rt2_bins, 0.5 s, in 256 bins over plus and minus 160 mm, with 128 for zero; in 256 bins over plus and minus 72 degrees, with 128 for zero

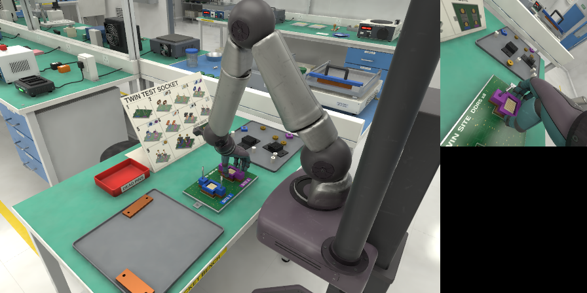R 398 -95 41, 0 1 -100, 0 -100 -1, 42, tips 14 19 124, 21 76 125, 4 76 126, -13 69 121, -28 72 109. Base. Camera -96 616 680, 52 -67 -53, -79 -62 1

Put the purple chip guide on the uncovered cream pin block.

0 128 128 140 128 128 128 101 126 100 133 128 147 130 128 143 130 127 138 129 128 138 128 128 128 128
